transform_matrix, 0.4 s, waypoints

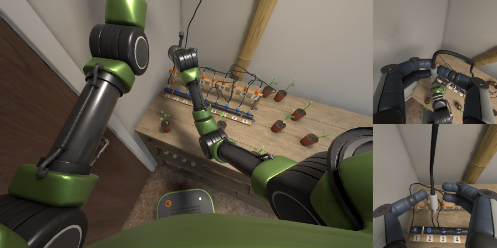R 791 -103 1174, 81 -42 -41, -45 -89 3, 27, tips 0 -22 130, 12 21 130, -12 22 131. L 786 -41 1497, 65 3 -76, -6 -99 -9, 6, tips 0 11 128, 12 -11 131, -12 -12 131. Base. Camera 103 -10 1610, 50 -7 -86, -13 -99 0
right matrix: 0.378 -0.453 0.807 0.791 -0.162 -0.891 -0.424 -0.103 0.911 0.030 -0.411 1.174; gripper: 0.027; thumb: 0.000 -0.022 0.130; index: 0.012 0.021 0.130; middle: -0.012 0.022 0.131
left matrix: 0.758 -0.065 0.649 0.786 -0.106 -0.994 0.026 -0.041 0.643 -0.088 -0.761 1.497; gripper: 0.006; thumb: 0.000 0.011 0.128; index: 0.012 -0.011 0.131; middle: -0.012 -0.012 0.131
base: 0.000 0.000 0.000

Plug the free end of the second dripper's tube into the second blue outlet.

right matrix: 0.656 -0.625 0.423 0.778 -0.388 -0.760 -0.521 -0.098 0.648 0.178 -0.741 1.180; thumb: 0.000 -0.023 0.130; middle: -0.012 0.022 0.130
left matrix: 0.759 -0.065 0.648 0.787 -0.106 -0.994 0.025 -0.041 0.643 -0.088 -0.761 1.497; gripper: 0.000; thumb: 0.000 0.006 0.125; index: 0.012 -0.007 0.128; middle: -0.012 -0.008 0.129
